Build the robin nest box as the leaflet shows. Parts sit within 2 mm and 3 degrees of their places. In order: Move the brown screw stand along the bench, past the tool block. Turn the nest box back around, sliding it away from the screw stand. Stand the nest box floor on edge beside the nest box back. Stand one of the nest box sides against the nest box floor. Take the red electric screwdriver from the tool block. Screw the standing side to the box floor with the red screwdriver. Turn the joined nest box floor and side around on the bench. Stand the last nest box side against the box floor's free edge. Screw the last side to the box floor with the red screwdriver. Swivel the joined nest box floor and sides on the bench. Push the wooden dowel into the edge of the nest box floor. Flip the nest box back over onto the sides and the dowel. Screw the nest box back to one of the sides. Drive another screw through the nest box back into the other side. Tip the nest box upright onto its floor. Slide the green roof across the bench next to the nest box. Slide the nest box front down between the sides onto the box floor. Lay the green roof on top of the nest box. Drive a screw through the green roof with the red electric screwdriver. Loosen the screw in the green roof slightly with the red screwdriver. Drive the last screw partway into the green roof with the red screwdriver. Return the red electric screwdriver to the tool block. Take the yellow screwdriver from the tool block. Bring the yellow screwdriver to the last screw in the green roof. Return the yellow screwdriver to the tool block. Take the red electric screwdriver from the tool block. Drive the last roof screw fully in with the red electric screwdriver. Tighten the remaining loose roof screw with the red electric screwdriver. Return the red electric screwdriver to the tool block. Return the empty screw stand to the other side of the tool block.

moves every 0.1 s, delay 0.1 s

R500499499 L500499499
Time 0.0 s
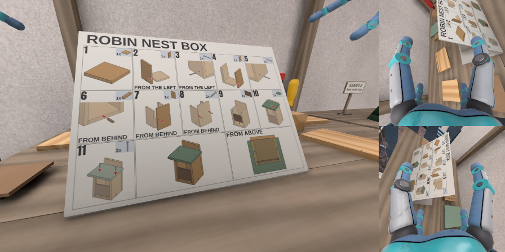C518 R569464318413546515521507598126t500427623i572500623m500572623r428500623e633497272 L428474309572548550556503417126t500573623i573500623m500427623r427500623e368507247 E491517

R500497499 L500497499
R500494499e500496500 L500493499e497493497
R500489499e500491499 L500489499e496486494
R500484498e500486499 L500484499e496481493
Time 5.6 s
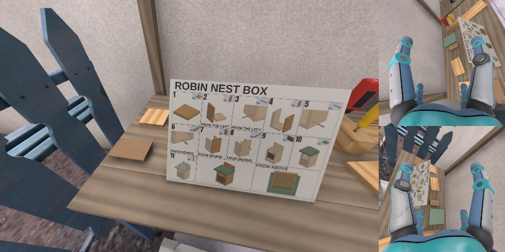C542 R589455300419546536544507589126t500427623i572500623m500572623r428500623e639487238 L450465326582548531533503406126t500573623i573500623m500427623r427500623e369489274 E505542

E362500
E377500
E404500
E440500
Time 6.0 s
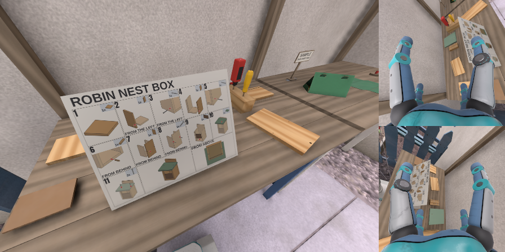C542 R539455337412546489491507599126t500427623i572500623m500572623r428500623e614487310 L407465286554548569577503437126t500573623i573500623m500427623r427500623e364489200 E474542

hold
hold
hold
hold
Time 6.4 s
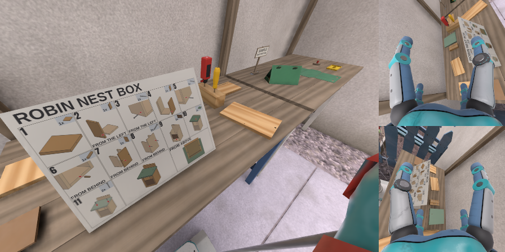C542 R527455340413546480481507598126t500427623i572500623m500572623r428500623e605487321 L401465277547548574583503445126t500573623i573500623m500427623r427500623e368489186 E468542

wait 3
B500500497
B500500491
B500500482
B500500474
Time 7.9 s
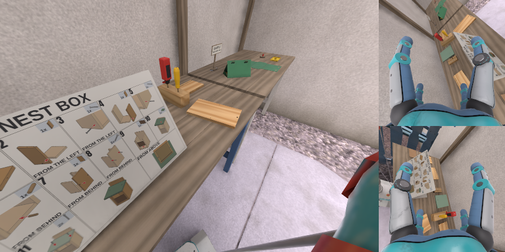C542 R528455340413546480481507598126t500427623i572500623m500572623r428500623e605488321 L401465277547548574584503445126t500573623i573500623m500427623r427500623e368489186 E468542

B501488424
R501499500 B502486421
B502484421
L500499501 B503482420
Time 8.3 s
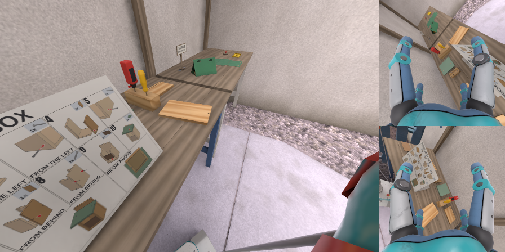C542 R528455340413546480481507598126t500427623i572500623m500572623r428500623e602488324 L401465277547548574584503445126t500573623i573500623m500427623r427500623e369489182 E468542

B504480417
B504477421
B503475428
B502473428
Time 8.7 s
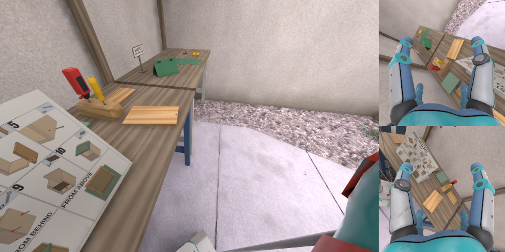C542 R528455340413546480481507598126t500427623i572500623m500572623r428500623e605488321 L401465277547548574584503445126t500573623i573500623m500427623r427500623e368489186 E468542

B502470426
B502468427
B502466433
B502464438
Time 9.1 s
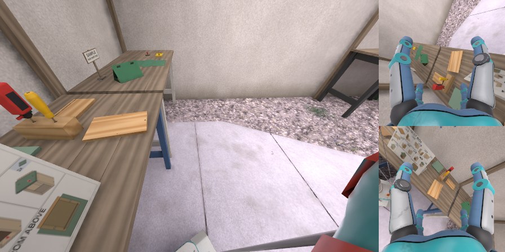C542 R528455340413546480481507598126t500427623i572500623m500572623r428500623e605488321 L401465277547548574584503445126t500573623i573500623m500427623r427500623e368489186 E468542

B501461444
B500459453
B500457454
B500455455
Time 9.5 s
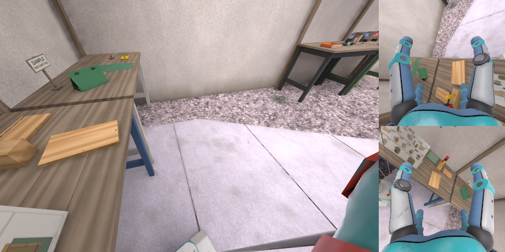C542 R528455340413546480481507598126t500427623i572500623m500572623r428500623e605488321 L401465277547548574584503445126t500573623i573500623m500427623r427500623e368489186 E468542

R500499501 L501499500 B499453465
L500499500 B498451474
B498450476
B497448479
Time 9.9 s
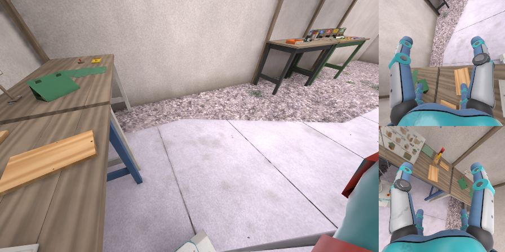C542 R528455340413546480481507598126t500427623i572500623m500572623r428500623e605488321 L402465277547548574584503445126t500573623i573500623m500427623r427500623e368489186 E468542

B500500503
B501501516
R496499502 B499500515
hold
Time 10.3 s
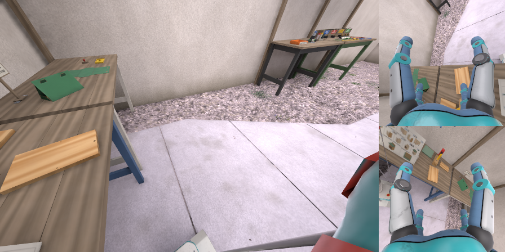C543 R528455340414546480481507598126t500427623i572500623m500572623r428500623e605487321 L402465277547548574584503445126t500573623i573500623m500427623r427500623e369489186 E468542

hold
hold
hold
L497501502
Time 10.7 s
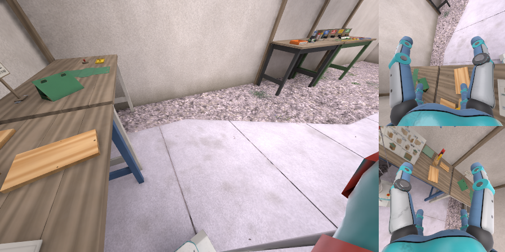C542 R528454340413546480481507598126t500427623i572500623m500572623r428500623e604487322 L402465277547548574584503445126t500573623i573500623m500427623r427500623e368489187 E468542

hold
hold
hold
hold
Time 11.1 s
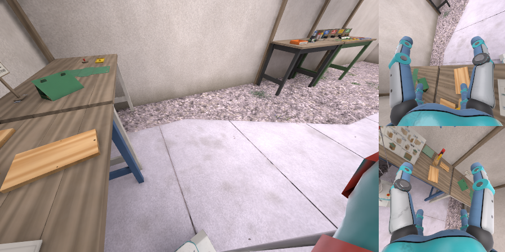C542 R528455340413546480481507598126t500427623i572500623m500572623r428500623e605487321 L402465277547548574584503445126t500573623i573500623m500427623r427500623e368489186 E468542

B500500500
hold
hold
hold
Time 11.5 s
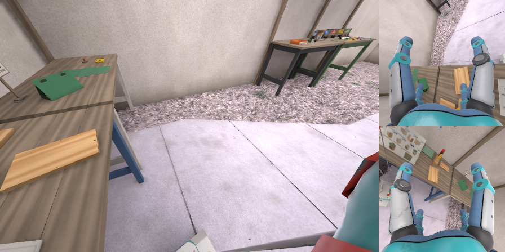C542 R528455340413546480481507598126t500427623i572500623m500572623r428500623e605487321 L402465277547548574584503445126t500573623i573500623m500427623r427500623e368489186 E468542

hold
hold
B500500502
B500500506
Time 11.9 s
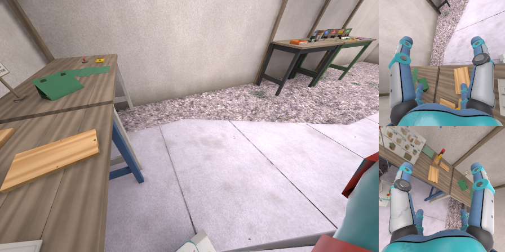C542 R528455340413546480481507598126t500427623i572500623m500572623r428500623e605487321 L402465277547548574584503445126t500573623i573500623m500427623r427500623e368489186 E468542

B500500510
B500500511
B500500499
E512499
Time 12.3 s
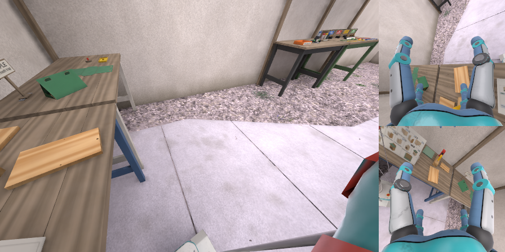C542 R528455340414546480481507598126t500427623i572500623m500572623r428500623e605487321 L402465277547548574584503445126t500573623i573500623m500427623r427500623e368489186 E468542

R503499498 L502499501 E536496
E569492
E601488
E627485
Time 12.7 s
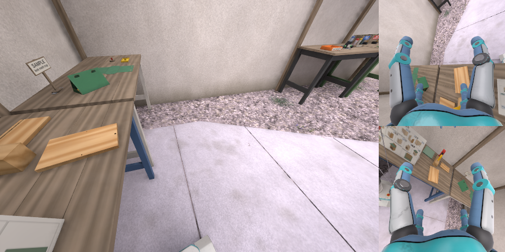C541 R547455333411546495498507600126t500427623i572500623m500572623r428500623e619488301 L412466293559548565573503432126t500573623i573500623m500427623r427500623e363490210 E478541

L500498498 E644483
R500498498 E648482
L499498498 E640483
L499499499 E620486
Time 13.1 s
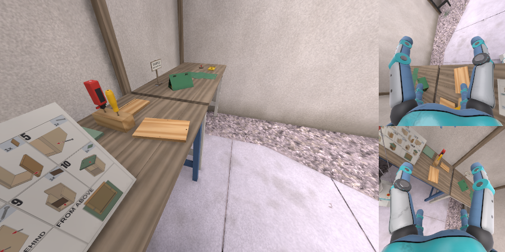C537 R602457280428546552561507579126t500427623i572500623m500572623r428500623e638490209 L471467333587548514514503401126t500573623i573500623m500427623r427500623e381491299 E517536

R500499501 E589490
L499499499 E554494
hold
R499498499
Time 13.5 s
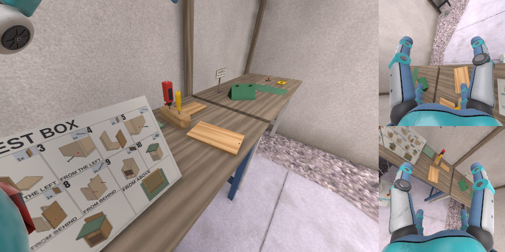C535 R613458247446546571582507557126t500427623i572500623m500572623r428500623e626490169 L503468336587548488484503401126t500573623i573500623m500427623r427500623e407492330 E534534

L499498499
hold
hold
hold
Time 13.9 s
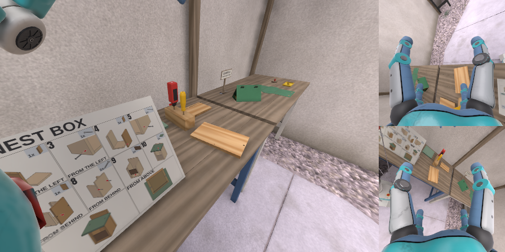C535 R613457245448546572583507556126t500427623i572500623m500572623r428500623e625490166 L505468336587548486482503402126t500573623i573500623m500427623r427500623e409492332 E535534

hold
L499505505500499501500
L497520519501496504500
L492542536502492508500
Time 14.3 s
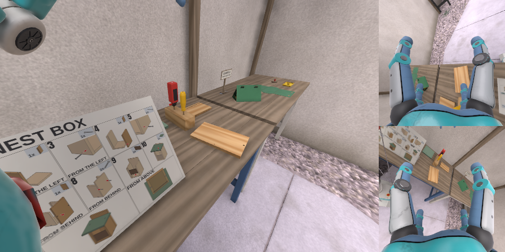C535 R613457245448546572583507556126t500427623i572500623m500572623r428500623e625490166 L505472340586550488485503401126t500573623i573500623m500427623r427500623e408493331 E535534

L482567550502489513500e487518488
L469592558502488519500e483522484
L452612558503488525500e480522481
L431626549503490531500e476521477
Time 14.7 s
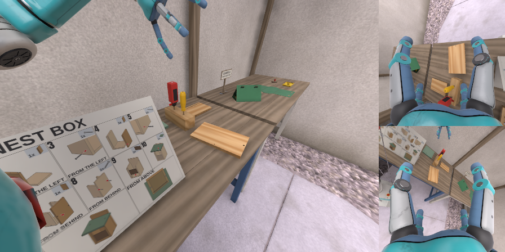C535 R613458245448546572583507556126t500427623i572500623m500572623r428500623e625490166 L496503361574568502498505400126t500573623i573500623m500427623r427500623e403499327 E535534

L412631532501493535500e475520474
L399625513499497536500e476518473
R499499499 L396609497497500535500e478513475
L403587485495502531500e481509478
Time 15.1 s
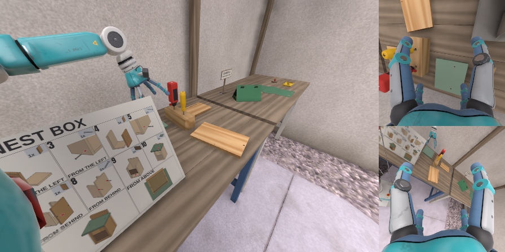C535 R613457245448546572583507556126t500427623i572500623m500572623r428500623e625490166 L451564372526596506502506400126t500573623i573500623m500427623r427500623e390509314 E535534

L419561481495503525500e485506482
L445537484496503517500e490504488
L473516491498501508500e496502495
L492504497499500503500
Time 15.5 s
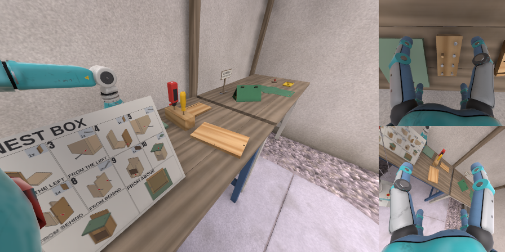C535 R613457245448546572583507556126t500427623i572500623m500572623r428500623e625490166 L425582366501600500497500400126t500573623i573500623m500427623r427500623e386511308 E535534

hold
hold
hold
hold
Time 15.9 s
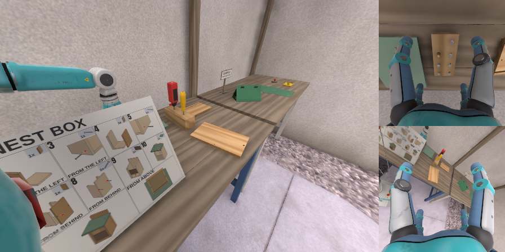C535 R613458245448546572583507556126t500427623i572500623m500572623r428500623e625490166 L425583366500600500498500400126t500573623i573500623m500427623r427500623e386511308 E535534

hold
L500497499
hold
hold
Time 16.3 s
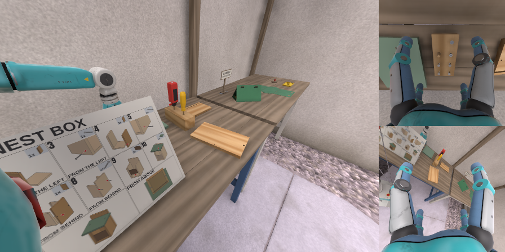C535 R613458245448546572583507556126t500427623i572500623m500572623r428500623e625490166 L425582366500600500498500400126t500573623i573500623m500427623r427500623e385511308 E535534

hold
Lt500492500i491500500m500509500r509500500
Lt500488502i489500503m500511503r511500503
Lt500478504i467500504m500533504r533500504
